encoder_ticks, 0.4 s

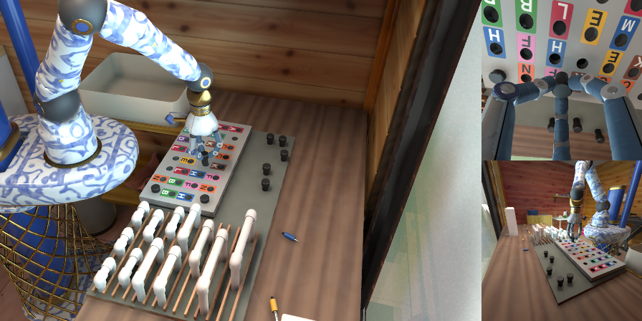R joints 41 30 52 124 -37 42 -19, 433 17 117, 1 -1 -100, 58 81 0, 19, tips 0 -17 145, 15 9 146, -16 9 145. Torso joints 548. Base. Camera 540 -947 920, 0 76 -65, 100 0 1
2509,2393,2636,3454,1627,2529,1837,19,0,-17,145,15,9,146,-16,9,145,548,0,0,2048

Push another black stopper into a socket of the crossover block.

2460,2305,2665,3608,1659,2437,1943,23,0,12,126,-21,-12,114,21,-11,115,548,0,0,2048
